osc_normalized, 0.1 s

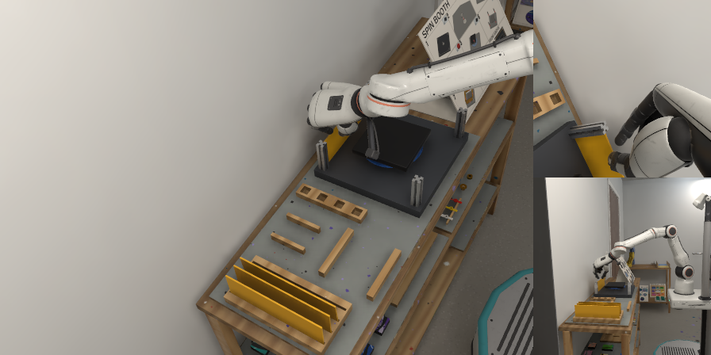R 728 174 166, 20 -45 -87, 95 29 7, 2, tips 21 49 176, 23 83 178, 9 62 105, -14 57 94, -31 55 85. Base. Camera 158 1031 1159, 47 -48 -74, -81 -57 -15

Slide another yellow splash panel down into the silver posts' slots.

[-0.035, 0.134, -0.001, 0.006, 0.013, 0.109, 0.97, 0.000, 0.000, 0.000, 0.000, 0.000, 0.000, 0.000, 0.000, 0.000, 0.000, 0.000, 0.000, 0.000, 0.000, 0.000, 0.000, 0.000, 0.000]
